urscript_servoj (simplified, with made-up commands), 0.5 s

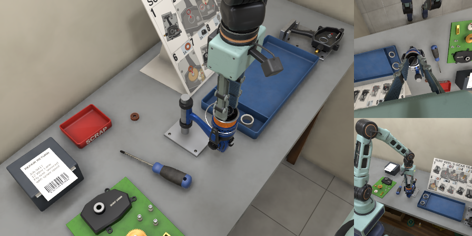R joints -6 20 -27 124 15 39 141, 398 -123 197, 1 0 -100, -12 99 0, 30. Torso joints 444. Base. Camera 138 285 746, 44 -44 -78, -72 -69 -2
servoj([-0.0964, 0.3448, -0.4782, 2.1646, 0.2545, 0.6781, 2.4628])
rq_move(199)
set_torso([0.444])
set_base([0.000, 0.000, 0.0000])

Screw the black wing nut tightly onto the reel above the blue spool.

servoj([-0.1002, 0.3454, -0.4815, 2.1646, 0.2558, 0.6783, 2.4818])
rq_move(181)
